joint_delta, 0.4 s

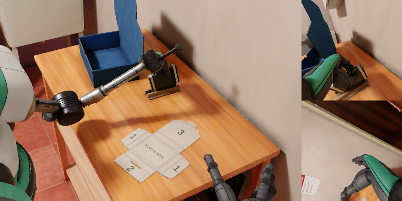R joints 27 50 16 117 -95 48 -89, 535 -268 390, 36 92 17, 92 -33 -20, 96, tips 15 -12 123, 21 106 124, 4 106 125, -13 107 122, -28 104 102. L joints 49 25 -7 78 -20 -89 89, 650 482 96, 47 16 -87, 4 -99 -16, 9, tips 17 -30 124, 21 -55 126, 5 -53 126, -13 -51 121, -28 -50 109. Torso joints 234. Camera 238 -678 924, 22 75 -62, 96 -28 0

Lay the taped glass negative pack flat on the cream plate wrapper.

R499500502501501500500500 L575488479390513455423491t499459479i498526486m500515491r501505498l500500500
